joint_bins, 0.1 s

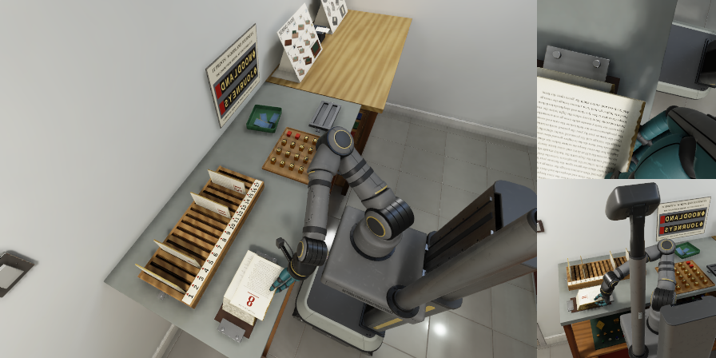R joints 32 62 95 139 93 -59 58, 296 285 72, 49 70 -52, -30 -42 -86, 6, tips 13 29 105, 18 48 106, 3 46 106. Torso joints 574. Base. Camera 206 451 887, 28 -52 -81, -90 -43 -4

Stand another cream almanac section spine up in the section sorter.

131 129 134 127 134 126 132 3 128 132 127 128 125 127 128 130 127 128 128 128 128
